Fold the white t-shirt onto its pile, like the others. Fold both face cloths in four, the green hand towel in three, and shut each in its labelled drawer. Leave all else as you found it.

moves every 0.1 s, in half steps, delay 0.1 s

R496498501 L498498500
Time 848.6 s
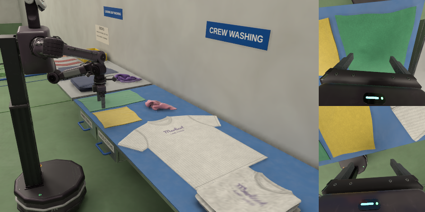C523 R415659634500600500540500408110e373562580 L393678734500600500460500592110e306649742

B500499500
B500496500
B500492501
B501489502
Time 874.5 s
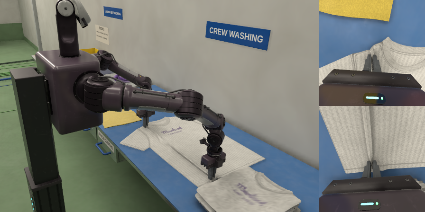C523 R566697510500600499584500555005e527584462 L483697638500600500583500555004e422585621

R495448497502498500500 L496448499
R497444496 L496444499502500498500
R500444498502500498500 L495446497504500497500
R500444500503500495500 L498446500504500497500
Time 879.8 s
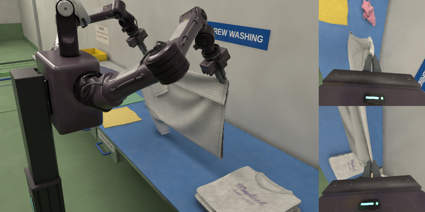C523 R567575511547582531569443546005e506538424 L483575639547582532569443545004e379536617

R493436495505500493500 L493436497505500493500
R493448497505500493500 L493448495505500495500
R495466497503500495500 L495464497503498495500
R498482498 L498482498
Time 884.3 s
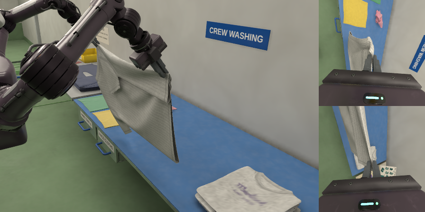C523 R507561471552579534565438544005e445536385 L423561599551578535565438544004e319533576

hold
R498498498 L498498498
R495502497 L495502497
R493514497e501518504 L493514497e504518499
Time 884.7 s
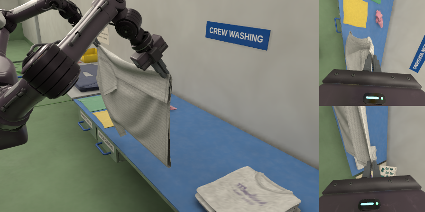C523 R508562472551579534566438544005e445536386 L424562599551579534565438544004e320533576

R495530497e501534504 L496530499e506534499
R500542498e503542504 L498542500e504542501
R500550500e504544501 L500550500e503544504
R498546500e502542502 L498546498e502544502
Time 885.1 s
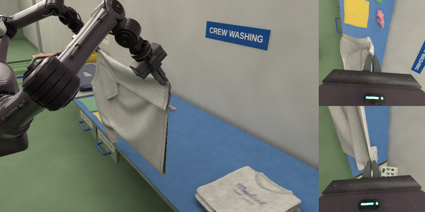C523 R507572471551579534565438544005e445545385 L424572599551579534565438544004e319542576

R498540498e502540502 L498540498e502542502
R495536497e502538502 L495536497e504538501
R495536497e503538504 L495536497e504536499
R498534498e501536504 L498534498e504536499
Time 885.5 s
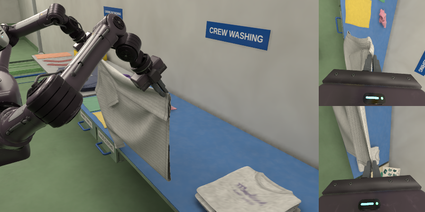C523 R507580471551579534565438544005e445552385 L424580599551579535565438544004e319549576

R498534498e501536504 L498534500e504536499
R498536498e501538504 L498536500e504538499
R498536498e501538504 L498536498e504540499
R498528498e499534506 L498530498e506536497
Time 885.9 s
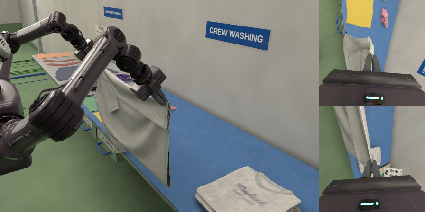C523 R507589471551579534566438544005e445561385 L424589599551579534565438544004e319558576

R498516498e499522506 L496516499e506524497
hold
hold
hold
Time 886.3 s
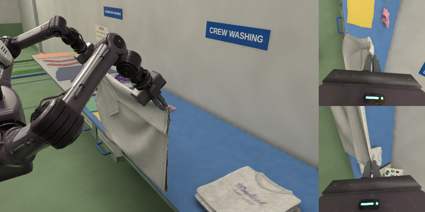C523 R507592471551579534565438544005e445566386 L424591599551579535565438544004e320563576

hold
hold
hold
hold
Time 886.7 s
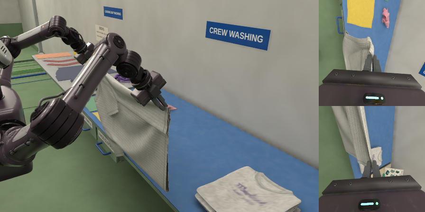C523 R507592471551579534565438544005e445566386 L424592599551579535565438544004e320563576

L498498498
hold
hold
hold
hold
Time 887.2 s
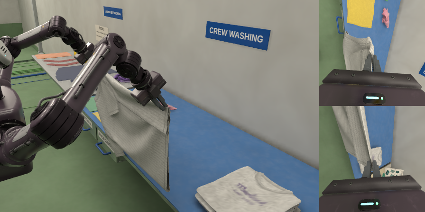C523 R507592471551579534565438544005e445566386 L424592599551579535565438544004e320563576

hold
hold
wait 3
R498514498498500502500 L498514498498500502500
R498532498495500507500 L498532498495500507500
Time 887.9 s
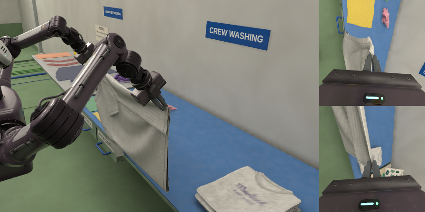C523 R507592471551579534566439544005e445566386 L424592599551579534566438544004e320563576

R498550500494500509500 L498550500494500509500
R500560500492500512500 L498562500492500512500
R500564498492500514500 L498566500492500512500
R498564498492500512500 L498564498492500512500e519504505
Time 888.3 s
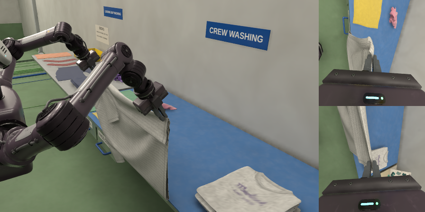C523 R508606472543585529571448547005e448568388 L424606599543585529571448547004e323566578

R495564497492500512500 L498564498492500514500e518492497
R495564497492500514500 L496562499492500514500e522494498
R498564498492500514500 L496562499490500512500e525502504
R498564500490500512500 L498564498490500512500
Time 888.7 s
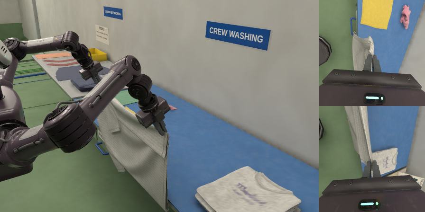C523 R507619471535590524575457550005e451570389 L424619599535590524575457550004e325565578

R498564500490500512500 L498564500492500512500
R498562498492500514500e515504526 L498564500492500514500
R498562498492500514500e515504528 L498564498490500514500
R498562498492500512500e517508529 L497562496490500512500
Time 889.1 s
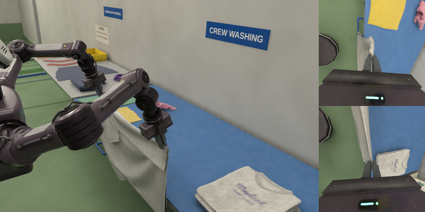C523 R508634472526595518579469553005e454572394 L424634599526595518579469553004e331568580

R497564496492502512500e518510531 L496562499492500512500
R498560498492500512500 L496560501492500512500
R498548498494500509500 L496548499494500509500
R496530499495500507500 L498532498495500507500
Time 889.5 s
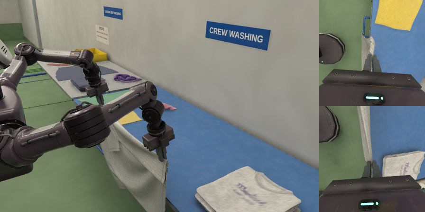C523 R508649472516598511582481554005e458575400 L424649599516598511581481555004e339572581

R496512499 L498514498
R498502498
hold
hold
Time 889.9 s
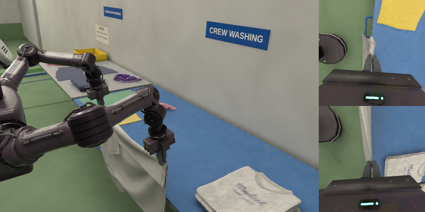C523 R507651472515598510582482554005e459575401 L424651599515598510582482555004e340572582

hold
hold
B504500500
B510500500
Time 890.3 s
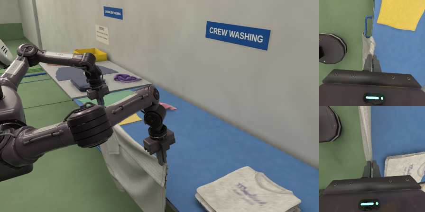C523 R508651472515598510582482554005e459575401 L424651599515598510582482555004e340572582

B516500500
B521500500
B527500500
B532499500
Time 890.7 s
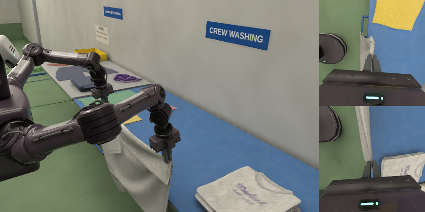C523 R514651476515598510582482554005e464575405 L431651604515598510582482555004e346572585

B536499500
B539500500
B543500500
B545499500
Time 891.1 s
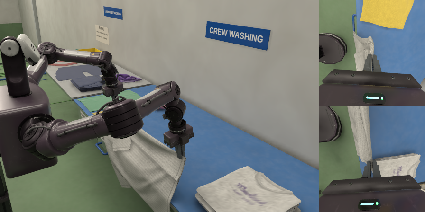C523 R528651485515598510582482554005e477575414 L445651613515598510582482555004e359572594

B547499500
B548500500
B548500500
L496498499 B547499500
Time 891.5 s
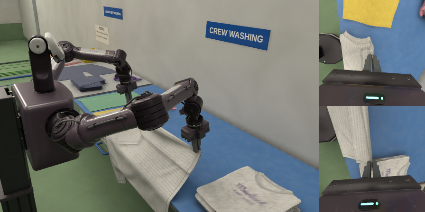C523 R548651499515598510582483554005e499575428 L465651626515598509582483555004e381572609

B546499500
B545499500
B542499500
B539500500
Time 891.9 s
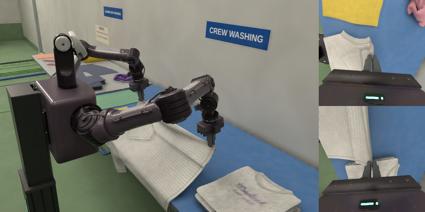C523 R563651508515598510582482554005e512575437 L480651636515598509582482555004e394572617

B534500500
B530500500
B525500500
B520500500
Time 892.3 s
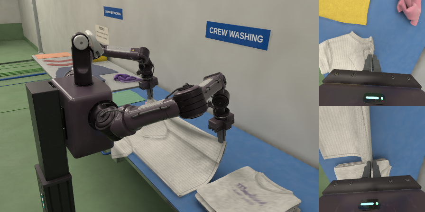C523 R575651517515598510582483554005e525575445 L492651644515598509582483555004e407572626

B514499500
B508499500
hold
hold
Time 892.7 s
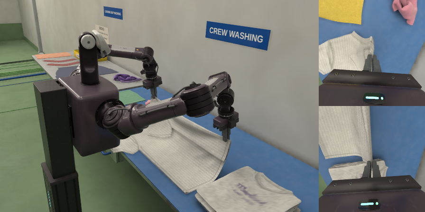C523 R580651519515598510582483554005e531575449 L497651647515598509582483555004e412572629

hold
hold
hold
hold
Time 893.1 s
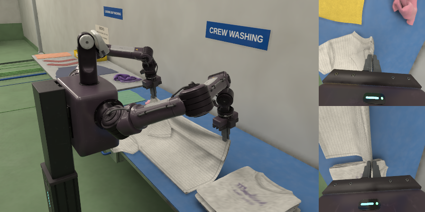C523 R580651519515598510582482554005e531575449 L496651647515598510582482555004e413572629

hold
hold
hold
hold
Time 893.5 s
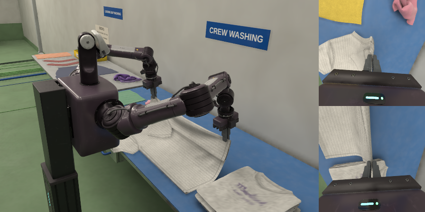C523 R580651519515598510582482554005e531575449 L496651647515598510582482555004e413572629

hold
hold
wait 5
R505506503 L505506503
R514516510 L512516510
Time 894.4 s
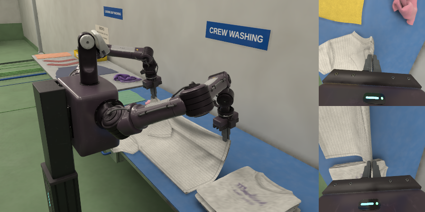C523 R580652520515598510582482554005e531575450 L497652647515598510582482555004e413573629

R523524514 L519526515
R527530516 L524530518
R527532516 L524532520
R525532516 L524530518
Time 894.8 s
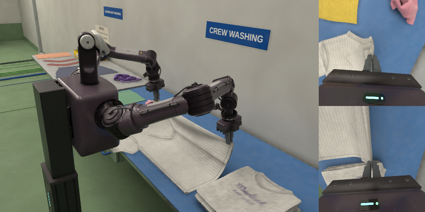C523 R587658523514599510582483554005e534578456 L502658651514599509582483555004e420575629

R525530516 L524530518e539532503
R525530516 L524532518
R525532518 L524534518
R525534518e513530538 L525532518
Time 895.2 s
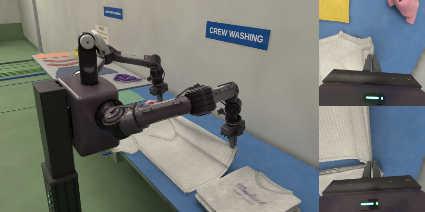C523 R592665527514598510582483554005e536580461 L507665655514599509582483555004e425580630

R525534514e513534540 L524532518
R525532514 L523532516e540536495
R525532516 L521534517502500500500e539536493
R525534516 L520536519e541532489
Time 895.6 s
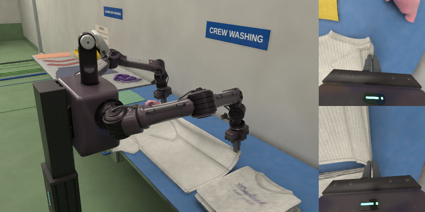C523 R598673531514598510582483554005e538586469 L514673659515598509582483555004e433586629

R525534514502500498500e507540539 L522534519
R525534514e507546537 L523534516502500498500
R522536512e502538546 L523534516
R523534514 L523534516502500498500e545546480
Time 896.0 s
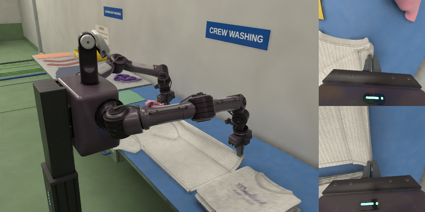C523 R604681535515598510582482554005e540593476 L519681663515598510582482555004e440592627

R523534516501500496500 L521534517e547554478
R525532518 L522534519502500498500
R527532516501500496500 L524532518504500497500
R525530516503500495500 L525530518503500495500
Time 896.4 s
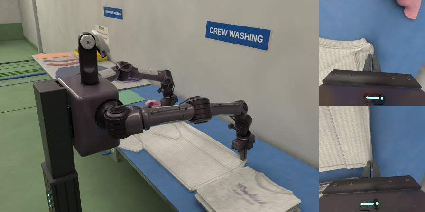C523 R612690539517598511582480554005e539602489 L526690669517598511582480554004e452604620

R519522513 L519524513503500495500
R510512508502500498500 L511514506
R500504502
R495500497
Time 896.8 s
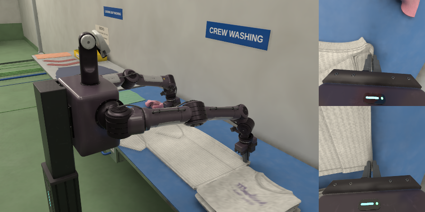C523 R615694542518598513581478554005e537608496 L530695671518598512581478554004e458611614

R495496495500500498500 L491496495
L491498495502500500500
R493498495
L493498495
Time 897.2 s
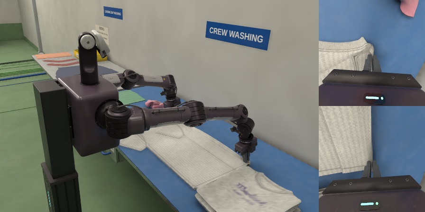C523 R616694542519597512581478554005e536609497 L530694671519597513581478554004e459611614

hold
hold
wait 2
R491498495
R489498494
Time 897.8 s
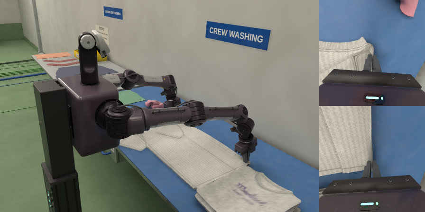C523 R616694542519597512581478554005e537608496 L530694671519597513581478554004e459611613

hold
R493498493
hold
hold
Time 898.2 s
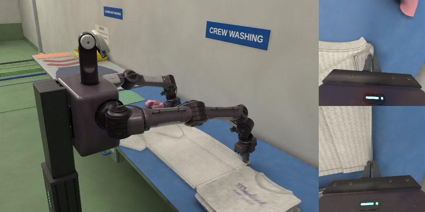C523 R615694541519597512581477554005e537608495 L530694671519597513581478554004e459611613

hold
R493498495500500500525 L491498495500500500526
hold
hold
hold
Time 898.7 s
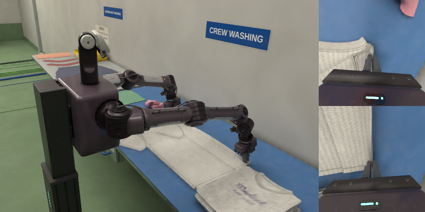C523 R615694541519597513581478554005e537608495 L530694671518597512581478554004e459611613

hold
hold
hold
hold
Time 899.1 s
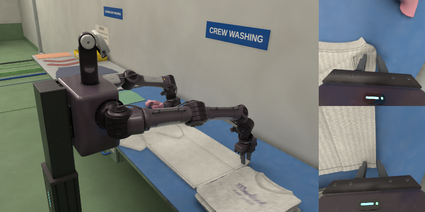C523 R615694541519597512581478554030e537608495 L530694671518597513581478554030e459611613

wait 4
R493498497 L493498495500500498500
R498498500503500495500 L495498497503500495500
R502496502505500491500 L498498500505500493500
R507494503506500489500 L500496502506500489500
R505492505508500488500 L502490502508500486500
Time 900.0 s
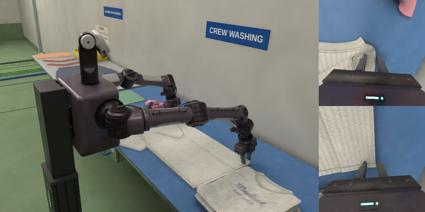C523 R616694542523596515580473554030e538606491 L531694672522596515580473553030e454609618

R503488504508502490500 L500486502506498489500
R500484500507502493500 L500484498505500493500
R498478498503500495500 L499478496503500495500
R496472499502498498500 L495472497501500496500
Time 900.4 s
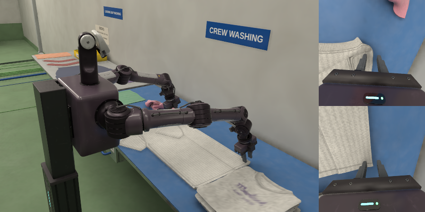C523 R618692543529594519578465552030e540605485 L532692673529594519578465552030e448607623

R495466497502500498500 L493466497502500498500
R493464497502500498500 L493464497502500498500
R495470497502500498500 L495472497
R495480497 L495480497
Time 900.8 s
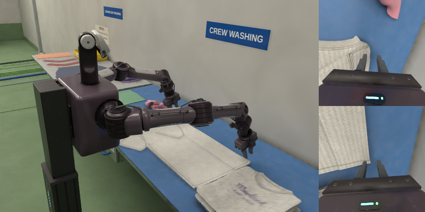C523 R617685543531593520577463551030e540601481 L532685673531593520577463552030e444602626

hold
hold
hold
L497498496502500500500
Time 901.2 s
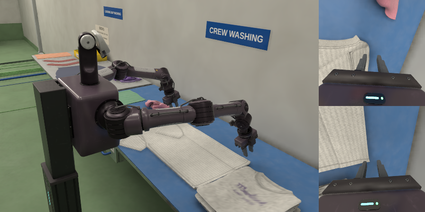C523 R617683543531593521577463551030e540599480 L532683673531593520577463552030e444601626

hold
L496496499
hold
hold
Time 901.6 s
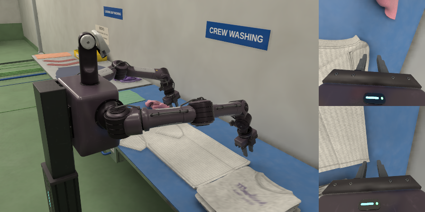C523 R617683543531593521577463551030e540599480 L532683672531593521577462551030e443601626

R500498500 L496498499
R500498502
R498498500 L494498499
hold
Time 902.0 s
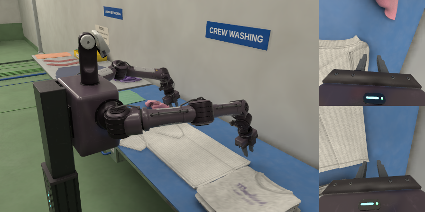C523 R618683543531593521577463551030e540600481 L532683673531593521577462551030e443601626

hold
L497498496
R491492494500500500515 L492490489498500500515
R478480488498500502500 L480478477496500503500
